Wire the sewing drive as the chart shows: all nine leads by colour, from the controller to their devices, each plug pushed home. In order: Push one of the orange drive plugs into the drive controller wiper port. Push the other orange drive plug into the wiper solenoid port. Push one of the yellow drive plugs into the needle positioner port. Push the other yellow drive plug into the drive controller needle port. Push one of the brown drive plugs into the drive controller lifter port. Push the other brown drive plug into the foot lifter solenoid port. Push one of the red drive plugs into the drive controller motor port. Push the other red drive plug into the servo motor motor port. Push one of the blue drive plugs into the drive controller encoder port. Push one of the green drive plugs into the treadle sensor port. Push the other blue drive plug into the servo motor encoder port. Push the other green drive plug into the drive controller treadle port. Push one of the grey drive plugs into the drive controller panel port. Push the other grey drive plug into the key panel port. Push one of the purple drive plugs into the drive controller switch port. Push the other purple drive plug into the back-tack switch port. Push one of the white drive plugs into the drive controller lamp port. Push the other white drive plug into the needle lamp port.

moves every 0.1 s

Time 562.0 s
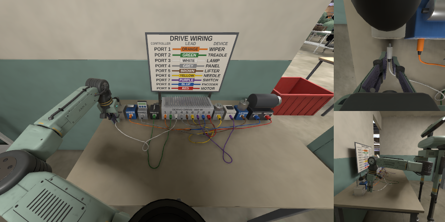C540 R424623377500599516600500500013e415571277 E500540

R498499504500497500500
R499499505
R500500506
R500500506
R500500506
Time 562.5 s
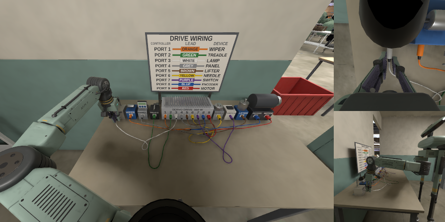C540 R424623379500599516600500502013e416571280 E500540

R500500505501500500500
R500500506
R500500507
R500500508
R500500509
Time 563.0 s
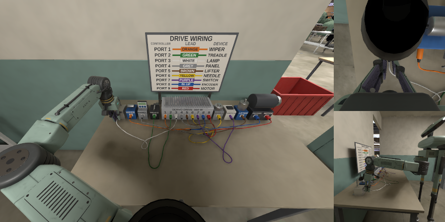C540 R424623382500599516600500502013e417571282 E500540

R500500510
R500501510
R500501512e503496507
R500501515e503497506
R500502501500500500500e500500501
